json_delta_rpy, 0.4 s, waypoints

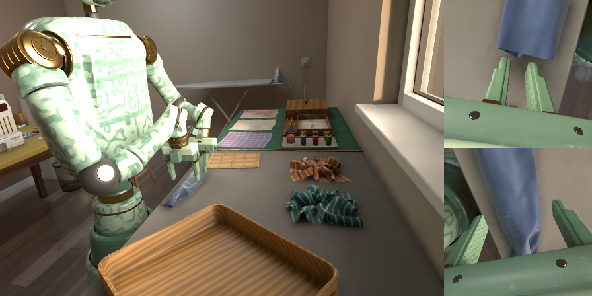R 275 22 55, 0 9 -100, 100 -3 0, 79. L 283 155 25, -1 -31 -95, -100 3 1, 20. Base. Camera 670 -792 454, -28 90 -33, 96 27 -8

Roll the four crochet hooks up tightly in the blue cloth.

{"right": {"position": {"x": 0.4, "y": 13.7, "z": -8.3}, "rotation": {"roll": -0.6, "pitch": -0.3, "yaw": 0.0}, "grip": 0.74}, "left": {"position": {"x": -1.1, "y": -3.4, "z": -3.9}, "rotation": {"roll": -1.6, "pitch": 0.0, "yaw": -0.1}}, "base": {"forward": 0.0, "left": -0.1, "turn_left": 0.0}}
